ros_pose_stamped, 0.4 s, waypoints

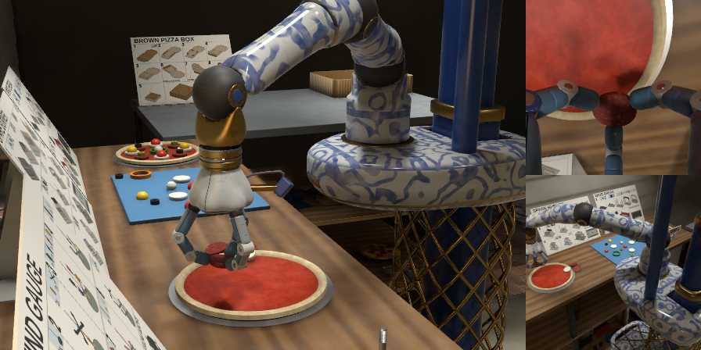R 524 411 70, 1 -1 -100, 69 73 0, 33, tips 0 -23 132, 22 13 132, -21 13 132. Base. Camera 743 1281 459, -30 -91 -27, -95 31 -1
pose: {position: {x: 0.5241, y: 0.4114, z: 0.0704}, orientation: {x: 0.368, y: 0.930, z: -0.003, w: 0.005}}
gripper: {position: 0.0326}
thumb: {thumb_x: 0.0000, thumb_y: -0.0230, thumb_z: 0.1323}
index: {index_x: 0.0216, index_y: 0.0128, index_z: 0.1322}
middle: {middle_x: -0.0211, middle_y: 0.0129, middle_z: 0.1318}
base: {forward: 0.0000, left: 0.0000, turn_left: 0.000}

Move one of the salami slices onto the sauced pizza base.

pose: {position: {x: 0.5177, y: 0.4164, z: 0.0391}, orientation: {x: 0.368, y: 0.930, z: -0.003, w: 0.005}}
gripper: {position: 0.0177}
thumb: {thumb_x: 0.0000, thumb_y: -0.0177, thumb_z: 0.1294}
index: {index_x: 0.0160, index_y: 0.0098, index_z: 0.1297}
middle: {middle_x: -0.0161, middle_y: 0.0091, middle_z: 0.1290}
